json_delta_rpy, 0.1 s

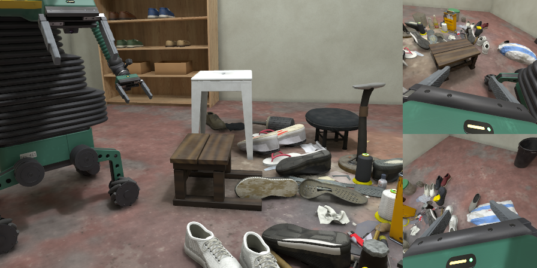R -17 -646 644, -6 -67 -74, -100 9 0, 110. L 447 4 392, 0 -82 -57, -100 1 -2, 110. Base. Camera -283 -1363 687, 60 74 -30, 77 -63 -3

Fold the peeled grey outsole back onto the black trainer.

{"base": {"forward": 6.9, "left": -5.2, "turn_left": 1.1}}
